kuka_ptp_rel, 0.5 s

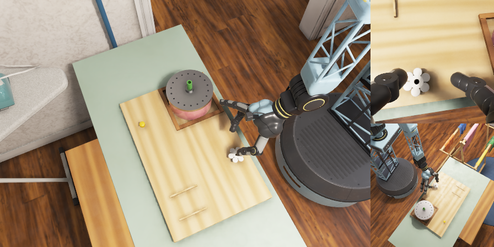R joints 11 40 1 133 13 -28 85, 665 -130 122, 56 -19 -81, -31 -95 1, 59, tips 0 -46 176, 30 124 157, 0 36 177, -30 124 158. Torso joints 559. Camera 990 136 1076, -20 -38 -90, -85 52 -3

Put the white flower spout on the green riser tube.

PTP_REL {A1 -3.28, A2 5.36, A3 0.57, A4 -0.81, A5 3.88, A6 -5.48, A7 0.57}
SET_thumb({thumb_x 0.0, thumb_y -1.3, thumb_z 0.6})
SET_index({index_x 0.0, index_y 4.0, index_z -3.0})
SET_middle({middle_x 0.0, middle_y 12.8, middle_z 2.4})
SET_ring({ring_x 0.0, ring_y 5.0, ring_z -4.0})
